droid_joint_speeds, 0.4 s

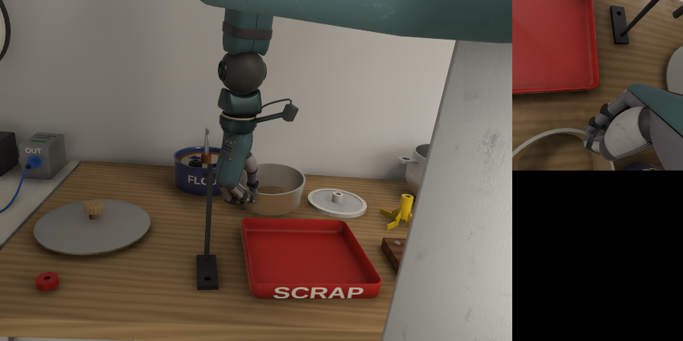R joints -5 73 101 4 -115, 475 -4 42, 31 -52 -79, -37 70 -61, 0, tips 15 39 124, 23 52 125, 6 53 124. Torso joints 901. Camera -205 274 384, 86 -36 -37, -36 -93 9

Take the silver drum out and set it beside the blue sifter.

[0.00, 0.01, 0.00, -0.01, 0.00, 0.92, -0.005, -0.043, 0.011, 0.003, 0.029, 0.007, 0.000, 0.024, 0.006, 0.000]
